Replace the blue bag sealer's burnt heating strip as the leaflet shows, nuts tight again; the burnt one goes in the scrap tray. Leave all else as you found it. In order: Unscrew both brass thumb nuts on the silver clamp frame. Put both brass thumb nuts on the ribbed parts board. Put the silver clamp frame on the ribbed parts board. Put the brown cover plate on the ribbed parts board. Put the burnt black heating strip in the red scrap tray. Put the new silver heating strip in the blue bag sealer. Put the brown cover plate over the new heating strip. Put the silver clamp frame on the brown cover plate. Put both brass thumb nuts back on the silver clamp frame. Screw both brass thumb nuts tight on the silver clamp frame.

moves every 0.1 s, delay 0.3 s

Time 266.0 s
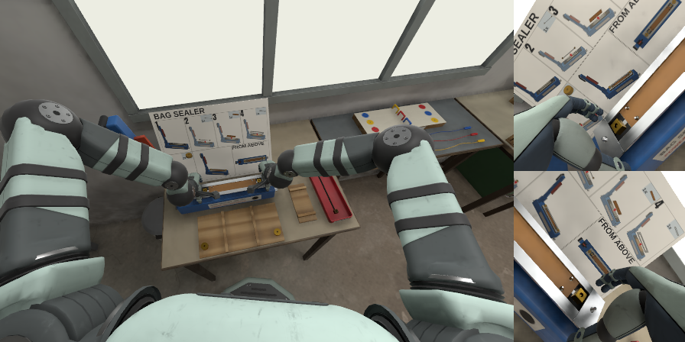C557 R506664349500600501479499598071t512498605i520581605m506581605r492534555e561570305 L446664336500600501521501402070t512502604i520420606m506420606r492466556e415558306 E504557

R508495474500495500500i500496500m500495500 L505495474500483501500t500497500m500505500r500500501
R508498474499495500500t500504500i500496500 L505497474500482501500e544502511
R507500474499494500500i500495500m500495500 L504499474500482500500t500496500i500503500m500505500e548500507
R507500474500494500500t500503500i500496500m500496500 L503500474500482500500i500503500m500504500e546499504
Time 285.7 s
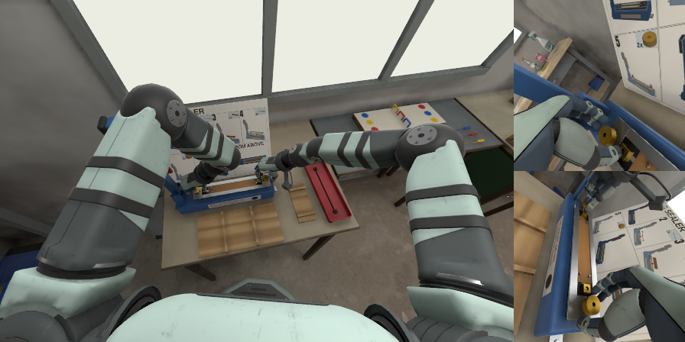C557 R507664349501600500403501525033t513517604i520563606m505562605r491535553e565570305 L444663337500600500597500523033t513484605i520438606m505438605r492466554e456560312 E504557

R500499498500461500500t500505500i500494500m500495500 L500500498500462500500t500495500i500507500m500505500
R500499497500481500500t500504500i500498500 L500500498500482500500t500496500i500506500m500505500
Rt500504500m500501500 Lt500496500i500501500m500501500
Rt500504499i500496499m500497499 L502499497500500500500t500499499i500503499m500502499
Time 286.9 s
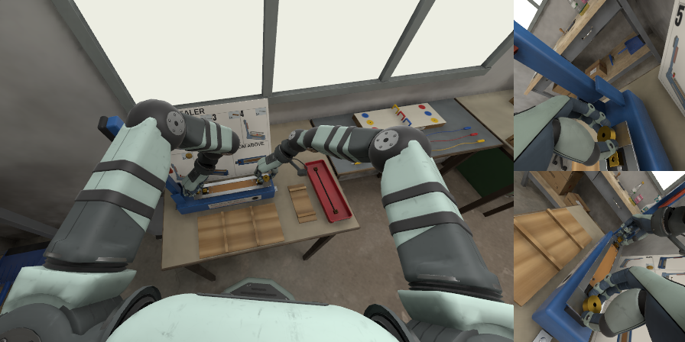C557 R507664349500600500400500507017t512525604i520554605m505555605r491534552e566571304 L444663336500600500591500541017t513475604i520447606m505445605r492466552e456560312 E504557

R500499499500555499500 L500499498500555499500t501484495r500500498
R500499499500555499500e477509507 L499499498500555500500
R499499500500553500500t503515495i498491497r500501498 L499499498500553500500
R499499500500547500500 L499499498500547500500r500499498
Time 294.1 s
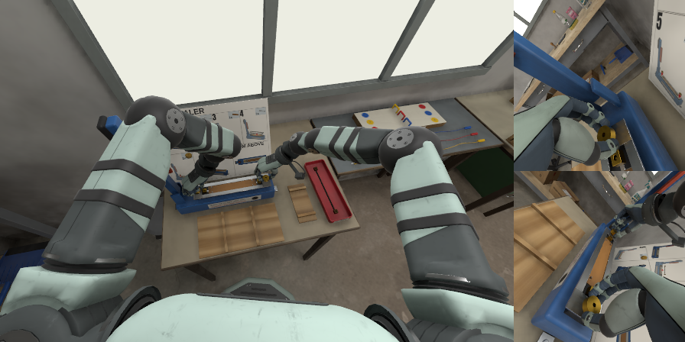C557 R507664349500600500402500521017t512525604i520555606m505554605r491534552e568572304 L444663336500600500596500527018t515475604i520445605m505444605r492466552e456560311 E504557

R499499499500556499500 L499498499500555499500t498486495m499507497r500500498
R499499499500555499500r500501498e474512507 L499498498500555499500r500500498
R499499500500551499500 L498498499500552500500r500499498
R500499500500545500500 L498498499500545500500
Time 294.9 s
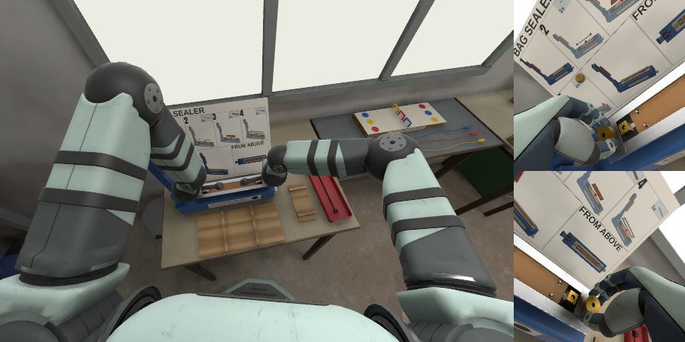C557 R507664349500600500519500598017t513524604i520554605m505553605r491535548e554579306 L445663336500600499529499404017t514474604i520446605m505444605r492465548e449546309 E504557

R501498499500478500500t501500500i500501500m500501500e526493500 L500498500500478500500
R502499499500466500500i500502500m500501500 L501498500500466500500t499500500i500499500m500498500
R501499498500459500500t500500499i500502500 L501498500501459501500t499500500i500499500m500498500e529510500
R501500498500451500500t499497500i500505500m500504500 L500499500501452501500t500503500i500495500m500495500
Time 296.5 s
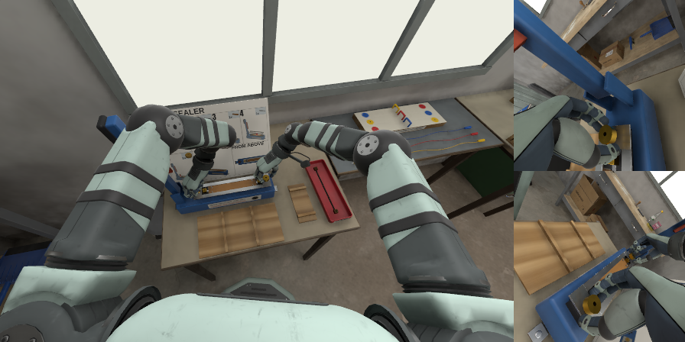C557 R507663349500600501415500448022t513523604i520557605m506557605r491534555e549578306 L445663336500600500550500586022t512477605i520443605m506443605r492466555e452570313 E504557

R502500497500507500500t501510497i499496498m500496498r500500498 L501500498500507500500t501490497i499504499m500506498r500500498
R501500498500525500500t502515495i499492498m499492497 L501500498500525500500t501489497i499505498m499508498
R501499498500541500500t502510497i499495499m499495498r500500497 L501499498500541500500t501488496i499507498r500500497
R501498497500549500500e547485495 L501498498500549500500t500490497i500505498m500506498
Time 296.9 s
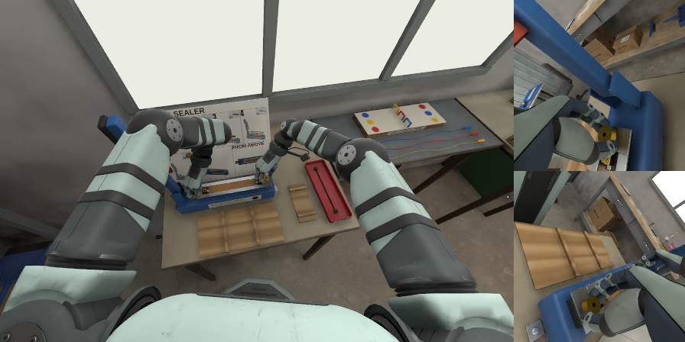C557 R507664349500600500416500446019t512524604i520557605m506556605r491534555e548580306 L445663336500600500549500587019t513475604i520445606m505443605r492466555e452570313 E504557

R500498498500553500500r500500498 L501499498500553500500t499488496i500506498m500506498r500500498
R499498498500554500500t502511497i500494499m500495499r500500498 L500499498500554500500t499486495i499507498m500507497r500500498
R499498498500555500500t502512496m500494498r500500498e524503494 L499499498500554499500r500500498
R499498499500555500500t503514496i499493499m500493498r500500498 L499499498500554499500r500500498e503482495
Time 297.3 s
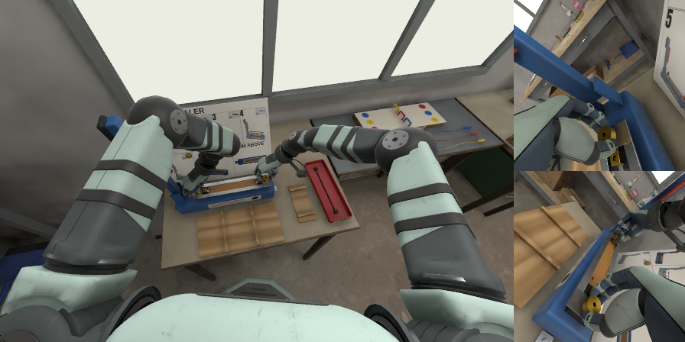C557 R507664349500600500401500513018t512525604i519556605m505555605r491534552e566572304 L444663336500600500594500535018t514475604i520445605m505444605r492466552e457560311 E504557

R499499499500555500500i499493498r500501498 L499498499500555500500r500500498
R499499500500555499500t503515495i499491497m500492497r500501498e480510506 L499499499500555500500
R499499500500554499500r500501498 L499499499500554500500
R499499500500548499500 L499499499500548500500t498486496r500499499
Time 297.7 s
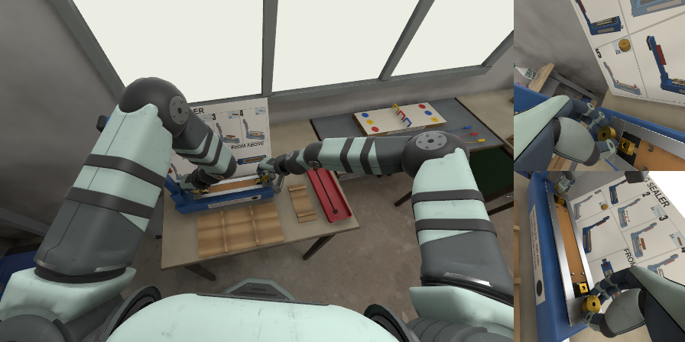C557 R507664349500600499443500582018t512525604i520556605m505555605r491534549e572574303 L444663336500600500589500454017t514475604i520445605m505445605r492466549e459551309 E504557

R499499501501542499500 L499499499500541499500
R499499500501537500500i498493498r500501499 L499499499500536499500
R499498500500522500500 L498499500501521500500
L499498500501507500500t499486495r500499499
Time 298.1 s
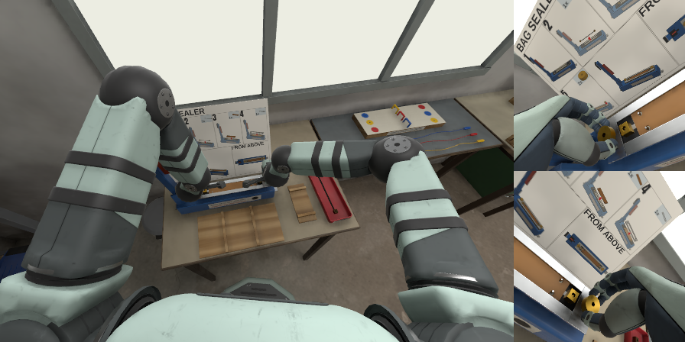C557 R507664349500600500513500599017t512524604i521555605m505553604r491535548e557580306 L445664336500600499534499406017t513475604i519446605m505444605r492466548e452547309 E504557

R501499500500502499500
L499499500500500500500
R500498500500500500500 Lt498490497i500504499m500504499r499499499
Lm500505499
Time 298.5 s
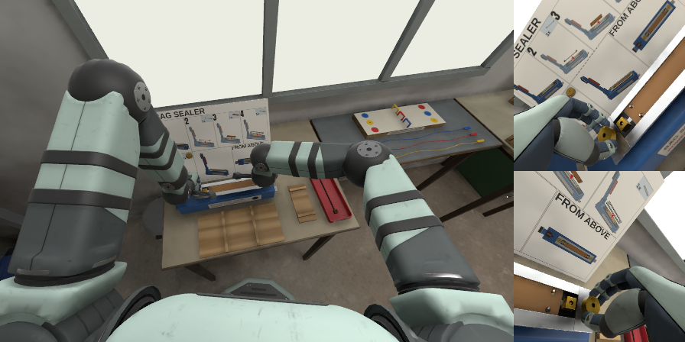C557 R507664349500600500532500595017t512524604i520555605m505553604r491536547e550583306 L445664336500600500516500401017t513475604i519446605m505445605r492465547e447546309 E504557

R500499500 Lt498488496i500505498m500506498
Rt503513497i499495499m500496499 Lt499490497i499504499m500505498
R500498500t501504499i500498500m500499500 L499498500t500496499i500501500m500502499
R500497500500498500500t500499500i500501500m500501500 L499497500500497500500t500501500i500499500m500499500
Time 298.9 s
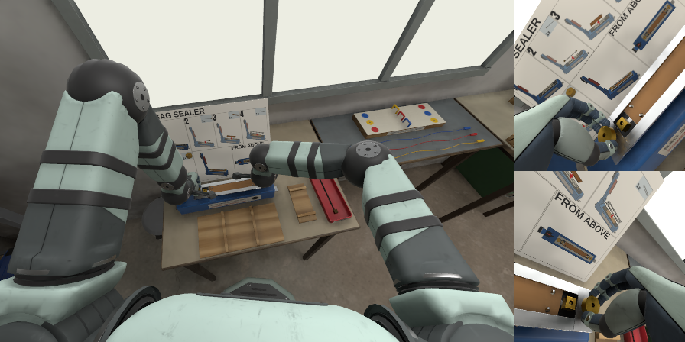C557 R507664349500600500532500595017t512524604i520555605m505553604r491536547e550583306 L445664336500600500516500401018t513476604i520446605m505445605r491464546e447546309 E504557

R500498500500484500500 L499498499500484500500
R500498499500470500500i500501500m500501500e535491499 L500499499500470501500i500499500m500499500
R502499498500462500500t501500500i500502500m500501500 L502499500500462501500t499500500i500499500m500498500
R502500498500454500500t500498500i500504500m500503500 L502498500500454501500t500502500i499497500m500496500
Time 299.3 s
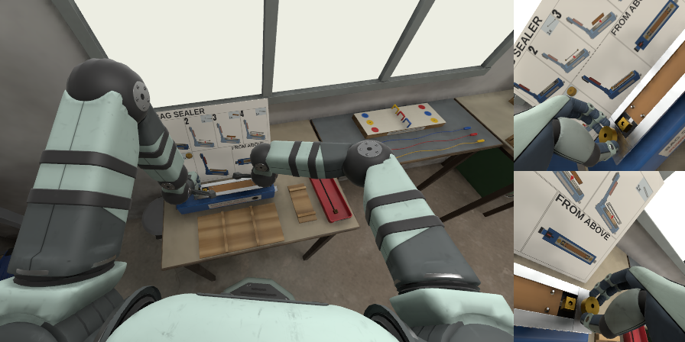C557 R507664349500600500522500597021t511522604i520556605m505555605r491536547e554581306 L445663336501600500526500403021t513478604i520445605m505444605r491464546e450546309 E504557

R501499498500448500500t500495500i500505500m500506500r500499502 L500499500501448501500t500506500i499494500m500495500r501501503
R500499499500445501500t500495500r500498505e526492493 L500500500501446501500r501502505e508509502
R499499500500444501500r500498506 L500500499500445500500r501502506
R499500499500444501500r500499505 L499500499500445500500t500501500r500501505
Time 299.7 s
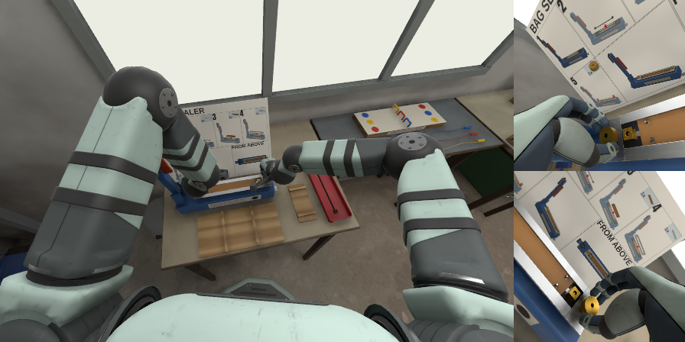C557 R507663349501600500457501590026t512520604i520559605m505558605r491536547e569574304 L444662337500600500581500441027t512480604i520442605m505440605r491464547e458550309 E504557

R499500499500445501500i500501500r500500504 L499500498500445500500r500501504
R500500499500445500500 L499500498500446500500
R500500499500446500500t501503500i500499500m501498500 L499500498500447500500t500497500i501502500m500502500r500500502
R500500498500449500500t501506500i500495500m501495500 L499500498500450500500t500494500i501505500m500505500
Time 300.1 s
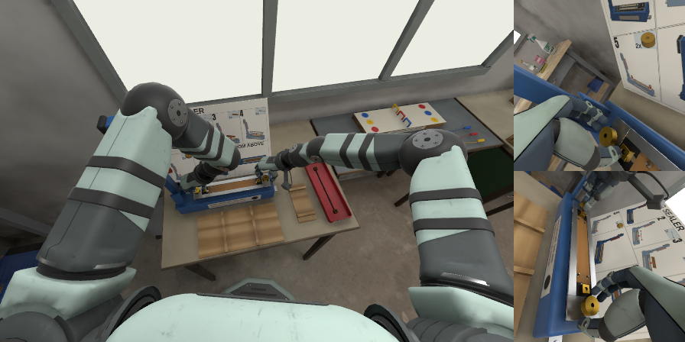C557 R507663349500600500404500528033t512516604i520561605m505562605r491534554e569572304 L444663336500600500598500521033t512484604i519438605m505438605r492466554e457558311 E504557

R500500497500453500500t500509500i500492500m500492500 L499500498500453500500t500491500i500508500m500509500
R500499497500468500500t500504500i500491500m500495500 L500500498500469500500t500496500i500505500m500505500
Rt500504500i500502500m500501500 L500500498500489500500t500496500i500505500m501500500
Rt500502500i500500499m500499500 Lt500499500i500501500m500502499
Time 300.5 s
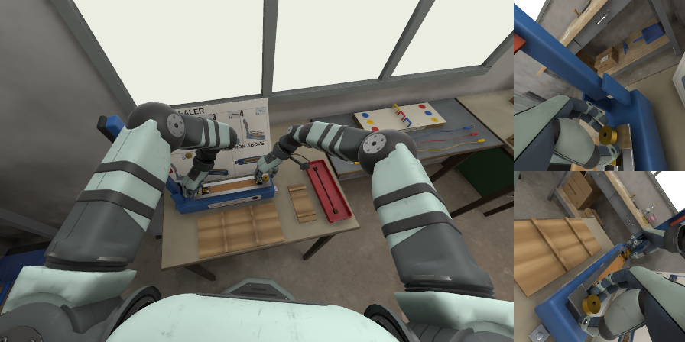C557 R507664349500600501412500452024t513521604i520558605m505558605r491534555e550578306 L445663336500600500554500584023t512478604i520443605m505443605r492466555e452569313 E504557

R503500498499502500500t501509498i499497499m500496499r500500499 L502500498500502500500t501492498i499503499m500505498r500500499
R501501498499517500500t502514495i499492498m500492497r500500497 L502500498500517500500t501488496i499505498m499508497r500500497
R500500498500536500500t501511497i499494499 L501500498500536499500t501488496i499506498
R501498497500546500500t502512496i499494498e548485498 L501499498500547500500t500487496i499507498m500508498
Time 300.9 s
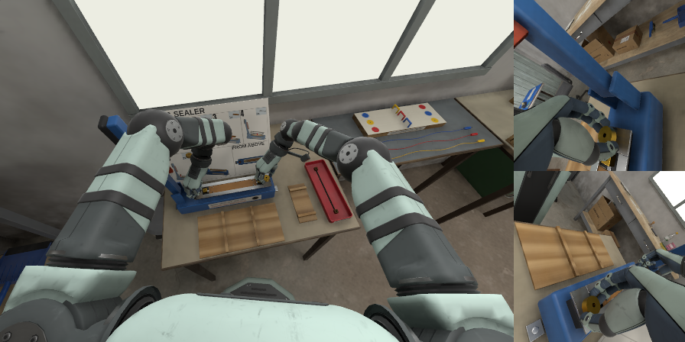C557 R507664349500600500417500444020t512524605i520557605m505556606r491534555e547581306 L444663336500600500546500589019t513476605i520445605m505443605r492466555e452571313 E504557

R500498497500551500500t501509497i500496499m499495498r500500498 L501499498500551500500t500489497i499506499m500507498r500500498
R500498498500554500500t502511497i500495499r500500498 L501499498500554500500t499490497i499505499m500506498r500500498
R499498499500555500500t503513496i499494499m499493498r500500498 L500499498500555500500t499488496i499506498m500507497r500500498
R499498499500555500500t503514495i499493498r500500498 L500499498500554500500t499487496i499507498m500508497r500500498
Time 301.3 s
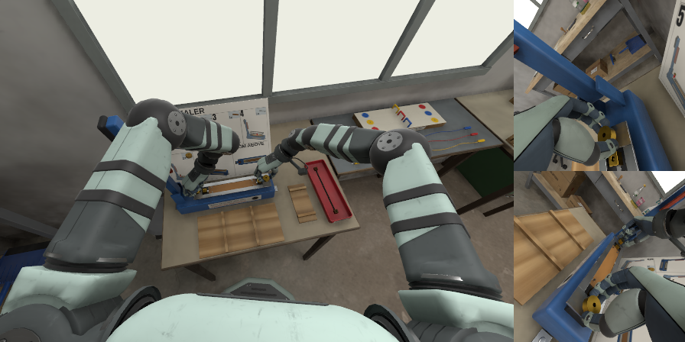C557 R507664349500600500400500505018t512525604i520555605m505555605r491534552e565574304 L444663336500600500590500543017t514475604i520445605m505445605r492466552e456561312 E504557

R499498499500555500500r500501498e503508499 L499499498500554500500t499486495r500500498
R499498499500554500500t502515496i499492498m500492497r500501498 L499499498499554499500r500500498
R499499500500555499500r500501498 L499499498499555500500t498486495r500499498
R499499500500551499500 L498499498500551500500
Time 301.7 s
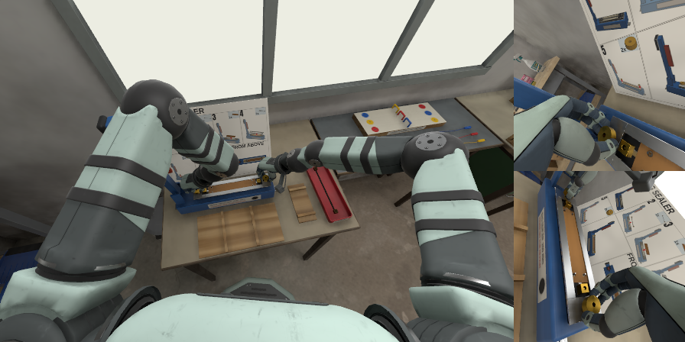C557 R507664349500600499437501578018t512525604i520556605m505555605r491534549e573575302 L445663336500600500592500461017t514475604i520446605m505445605r492466550e459552309 E504557

R499498500501544499500t502513496m500493498r500501499e458520505 L498499499500544499500
R499499501501540499500t502515495 L498499499500539499500t498487496r500499499
R500498500500529500500t501508498i499497499m500497499 L498498499501528500500t499494498i499503499m500504499
R500497500t500501500i500501500m500501500r500499500 L498498500501512500500t501500500i500499500m500500501r500501500
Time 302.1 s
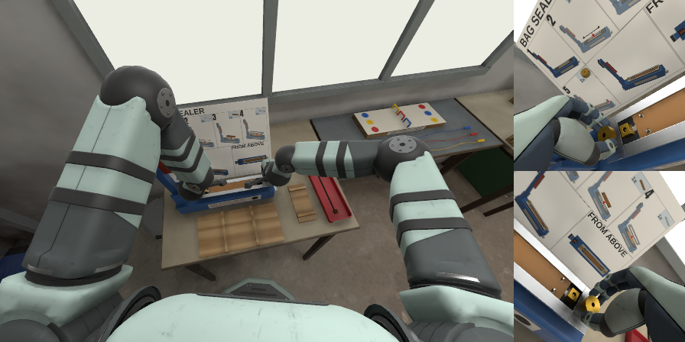C557 R507664349500600500507500600018t512524604i520555605m505554605r491535547e559581305 L445663336500600499540499408017t514475604i520446605m505445605r492465548e453547309 E504557

R501498500500493499500t501500500i500502500 L499498500500493500500t500501500m500499500r500501501
R501498499500475499500m500501500 L500498499500475500500i500499500
R501499499500465500500t501501499i500502500m500501499 L501498499500465501500t499500500i500499500m500498500
R502499499500458501500t500500499i500502500m500502499 L501499500500457501500i500498500m500498500
